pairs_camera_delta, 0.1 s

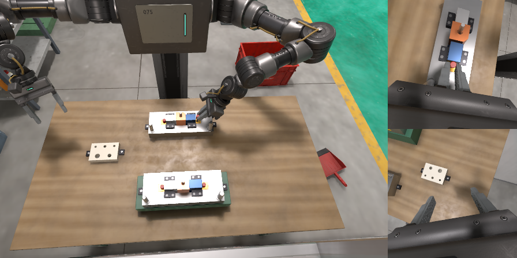R -506 -52 748, 25 80 55, -83 46 -30, 80. L 27 -57 899, -56 44 71, -6 -87 49, 12. Camera 836, 3 -49 -87

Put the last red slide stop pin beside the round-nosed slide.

R: position x=+0 y=+0 z=+0 grip=-1 | L: position x=+1 y=+2 z=+5 grip=-12
